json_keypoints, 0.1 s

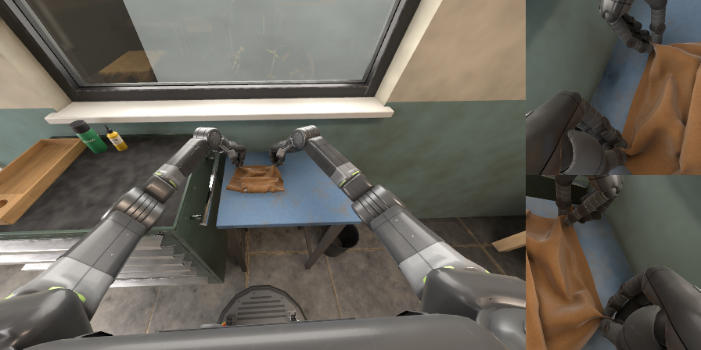R 622 -97 40, 0 0 -100, 77 64 0, 0, tips 18 43 123, 21 58 125, 4 47 125, -13 48 122, -27 50 110. L 629 71 38, 0 0 -100, -69 72 0, 0, tips 14 -38 125, 21 -50 125, 4 -50 126, -12 -47 122, -28 -49 109. Base. Head -3 49. Camera 74 -4 600, 65 -3 -76, -5 -100 0
{"right": {"points": [622.6, -97.1, 159.8, 614.3, -103.5, 39.8, 629.7, -90.8, 39.7], "thumb": [18.3, 43.0, 122.7], "index": [21.0, 57.8, 124.6], "middle": [4.3, 47.2, 125.3], "ring": [-12.8, 47.9, 121.9], "little": [-27.3, 50.2, 109.5]}, "left": {"points": [628.5, 71.4, 158.2, 621.9, 78.6, 38.2, 635.7, 64.2, 38.2], "thumb": [14.3, -37.9, 125.3], "index": [21.2, -49.7, 125.5], "middle": [3.9, -49.5, 125.6], "ring": [-12.3, -47.0, 121.6], "little": [-27.7, -48.5, 109.0]}, "base": [0.0, 0.0, 0.000], "head": [-0.052, 0.851]}

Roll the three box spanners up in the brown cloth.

{"right": {"points": [621.8, -97.0, 160.5, 613.5, -103.5, 40.5, 628.9, -90.7, 40.4], "thumb": [16.6, 53.5, 117.7], "index": [20.5, 52.2, 122.7], "middle": [4.0, 43.1, 123.1], "little": [-27.1, 50.6, 109.5]}, "left": {"points": [628.7, 71.3, 157.7, 622.1, 78.5, 37.7, 635.9, 64.1, 37.8], "thumb": [16.4, -58.8, 117.4], "index": [19.6, -37.7, 120.7], "middle": [3.9, -44.6, 122.9], "ring": [-12.3, -47.5, 121.5], "little": [-27.6, -48.5, 109.0]}, "base": [-0.1, 0.2, 0.000]}
